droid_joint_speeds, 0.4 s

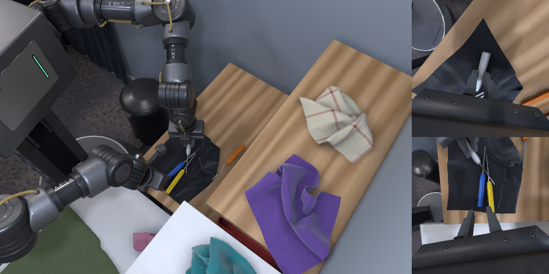R joints 104 13 -112 96 -50 11 -92, 539 -10 871, 4 33 -94, 100 -3 4, 27. L joints 100 18 -114 92 -68 9 97, 550 158 817, 0 0 -100, 92 39 0, 15. Torso joints 643. Base. Camera 858 -269 1842, -23 41 -88, 90 44 -3

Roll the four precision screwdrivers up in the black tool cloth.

[0.00, 0.00, 0.00, 0.00, 0.00, 0.00, 0.00, 0.75, 0.02, 0.14, 0.00, 0.15, -0.01, -0.04, 0.00, 0.90, 0.000, 0.000, 0.000, 0.000]
